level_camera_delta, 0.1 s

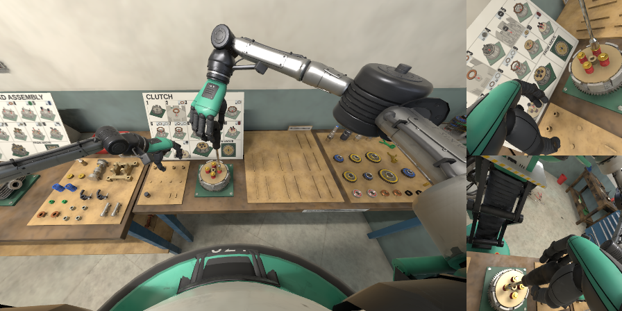R -53 318 343, -1 100 0, -46 0 -89, 40, tips 15 20 125, 21 75 126, 4 75 126, -13 74 122, -28 76 109. L -238 483 354, 0 100 -2, -56 -1 -83, 60, tips 15 -9 124, 23 -84 126, 6 -84 125, -10 -41 66, -21 -39 59. Base. Head -3 51. Camera 596, 0 78 62, 100 0 0

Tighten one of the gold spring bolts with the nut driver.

R500499500500474498492t500505500i500495500m500495500r500496500l500495500 L500500500500500500501t500500500i500500500m500500500r500500500l500500500 B500500500 E500499
